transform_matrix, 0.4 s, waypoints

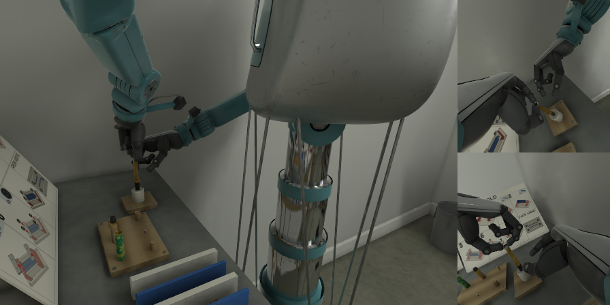R 396 -9 881, 5 89 -46, 100 -6 0, 9, tips 15 30 124, 15 64 125, 7 43 74. L 400 38 915, 0 -1 -100, -65 76 0, 1, tips 17 -34 106, 19 -57 108, 6 -44 65. Base. Camera 136 626 1157, 7 -94 -33, -100 -9 3
right matrix: 0.023 0.998 0.053 0.396 0.455 -0.057 0.889 -0.009 0.890 0.004 -0.455 0.881; gripper: 0.009; thumb: 0.015 0.030 0.124; index: 0.015 0.064 0.125; middle: 0.007 0.043 0.074
left matrix: -0.757 -0.654 -0.002 0.400 -0.654 0.757 -0.008 0.038 0.007 -0.004 -1.000 0.915; gripper: 0.001; thumb: 0.017 -0.034 0.106; index: 0.019 -0.057 0.108; middle: 0.006 -0.044 0.065
base: 0.000 0.000 0.000

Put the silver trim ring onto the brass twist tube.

right matrix: 0.026 0.999 0.043 0.396 0.453 -0.050 0.890 -0.009 0.891 -0.004 -0.454 0.881; gripper: 0.008; thumb: 0.016 0.030 0.124
left matrix: -0.753 -0.659 -0.003 0.400 -0.659 0.753 -0.001 0.038 0.003 0.001 -1.000 0.912; gripper: 0.000; thumb: 0.018 -0.038 0.104; index: 0.019 -0.052 0.105
base: -0.001 0.000 0.000
